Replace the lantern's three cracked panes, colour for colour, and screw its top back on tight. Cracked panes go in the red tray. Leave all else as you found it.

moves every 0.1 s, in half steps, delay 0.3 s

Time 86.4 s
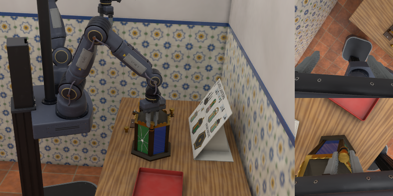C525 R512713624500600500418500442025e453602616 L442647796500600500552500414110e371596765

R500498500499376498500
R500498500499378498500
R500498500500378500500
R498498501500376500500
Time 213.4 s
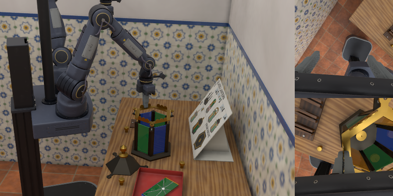C525 R504712669501600498546498411002e452597652 L442647796500600500552500414110e371596765

R499508498
R499510498
R499508498
R498508496
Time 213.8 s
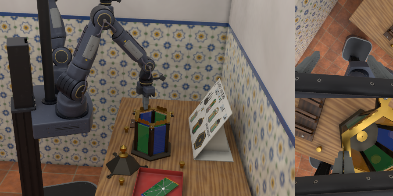C525 R504715669501600498546498411002e453598653 L442647796500600500552500414110e371596765

R498508496
hold
R499496498
hold
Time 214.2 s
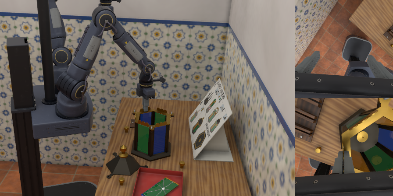C525 R504717669501600498546498411002e455599654 L442647796500600500552500414110e370596765

hold
hold
hold
hold
R498500501499500498518
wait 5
